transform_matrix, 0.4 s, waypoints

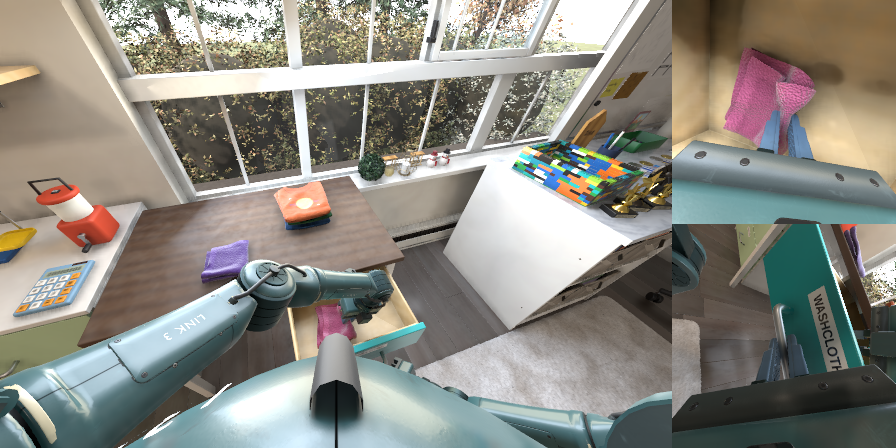R 281 -86 683, 44 78 -44, 53 17 83, 12. L 416 -36 694, 3 32 -95, 28 -91 -30, 13. Base. Head 0 43. Camera 112 0 1378, 73 0 -68, 0 -100 0
right matrix: -0.720 0.534 0.442 0.281 0.604 0.169 0.779 -0.086 0.342 0.828 -0.444 0.683; gripper: 0.012
left matrix: 0.959 0.282 0.026 0.416 0.260 -0.912 0.319 -0.036 0.113 -0.299 -0.947 0.694; gripper: 0.013
base: 0.000 0.000 0.000
head: 0.001 0.753

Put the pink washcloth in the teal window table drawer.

right matrix: -0.712 0.543 0.445 0.277 0.606 0.155 0.780 -0.085 0.355 0.825 -0.440 0.683; gripper: 0.000
left matrix: 0.959 0.284 0.026 0.417 0.261 -0.910 0.322 -0.038 0.115 -0.302 -0.946 0.692; gripper: 0.007
base: 0.000 0.000 -0.001
